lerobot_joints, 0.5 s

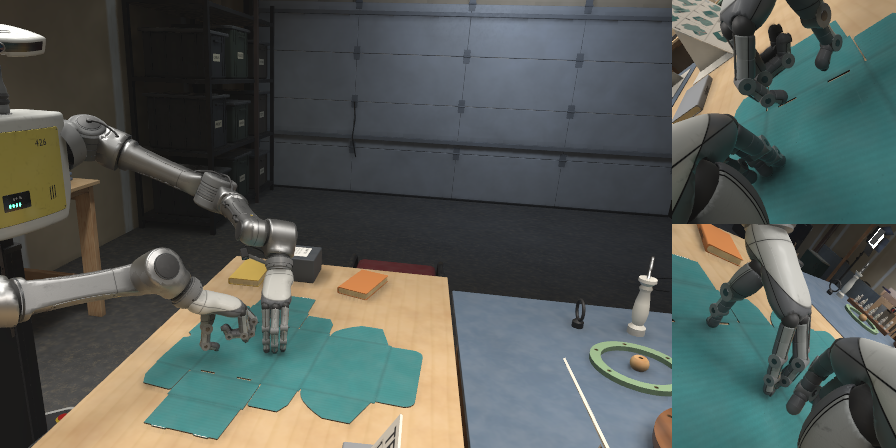R joints 53 45 -67 102 37 -46 43, 696 -88 46, 12 8 -99, 80 58 14, 28, tips 15 20 122, 16 82 123, 7 47 80, -11 43 72. L joints 61 30 -60 74 81 -52 -24, 737 32 17, 2 -2 -100, -35 94 -2, 103, tips 9 7 133, 25 -112 135, 7 -112 135, -11 -113 131. Torso joints 703. Base. Camera 1142 -935 601, -25 92 -29, 96 27 4
{"right_j1.pos": 53.2, "right_j2.pos": 45.3, "right_j3.pos": -67.4, "right_j4.pos": 102.1, "right_j5.pos": 37.2, "right_j6.pos": -46.2, "right_j7.pos": 42.8, "right_grip.pos": 27, "right_thumb_x.pos": 14.6, "right_thumb_y.pos": 19.7, "right_thumb_z.pos": 122.4, "right_index_x.pos": 16.4, "right_index_y.pos": 81.8, "right_index_z.pos": 123.4, "right_middle_x.pos": 6.5, "right_middle_y.pos": 46.9, "right_middle_z.pos": 80.1, "right_ring_x.pos": -11.0, "right_ring_y.pos": 43.4, "right_ring_z.pos": 71.8, "left_j1.pos": 61.3, "left_j2.pos": 29.8, "left_j3.pos": -60.0, "left_j4.pos": 73.6, "left_j5.pos": 80.9, "left_j6.pos": -52.2, "left_j7.pos": -24.1, "left_grip.pos": 99, "left_thumb_x.pos": 9.3, "left_thumb_y.pos": 6.8, "left_thumb_z.pos": 133.0, "left_index_x.pos": 24.9, "left_index_y.pos": -112.5, "left_index_z.pos": 134.8, "left_middle_x.pos": 6.6, "left_middle_y.pos": -112.2, "left_middle_z.pos": 135.1, "left_ring_x.pos": -11.3, "left_ring_y.pos": -113.3, "left_ring_z.pos": 131.3, "t1.pos": 702.7, "forward.pos": 0.0, "left.pos": 0.0, "turn_left.pos": 0.0}

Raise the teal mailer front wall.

{"right_j1.pos": 51.7, "right_j2.pos": 44.5, "right_j3.pos": -67.2, "right_j4.pos": 105.7, "right_j5.pos": 35.5, "right_j6.pos": -47.6, "right_j7.pos": 44.5, "right_grip.pos": 28, "right_thumb_x.pos": 14.3, "right_thumb_y.pos": 19.5, "right_thumb_z.pos": 122.4, "right_index_x.pos": 16.5, "right_index_y.pos": 80.9, "right_index_z.pos": 123.5, "right_middle_x.pos": 6.5, "right_middle_y.pos": 46.9, "right_middle_z.pos": 80.2, "right_ring_x.pos": -11.0, "right_ring_y.pos": 43.9, "right_ring_z.pos": 71.0, "left_j1.pos": 61.3, "left_j2.pos": 28.9, "left_j3.pos": -60.6, "left_j4.pos": 71.9, "left_j5.pos": 81.4, "left_j6.pos": -52.8, "left_j7.pos": -24.9, "left_grip.pos": 100, "left_thumb_x.pos": 9.7, "left_thumb_y.pos": 6.1, "left_thumb_z.pos": 133.2, "left_index_x.pos": 24.9, "left_index_y.pos": -112.5, "left_index_z.pos": 134.8, "left_middle_x.pos": 6.6, "left_middle_y.pos": -118.6, "left_middle_z.pos": 135.2, "left_ring_x.pos": -11.3, "left_ring_y.pos": -113.3, "left_ring_z.pos": 131.3, "t1.pos": 701.9, "forward.pos": 0.0, "left.pos": 0.0, "turn_left.pos": 0.0}
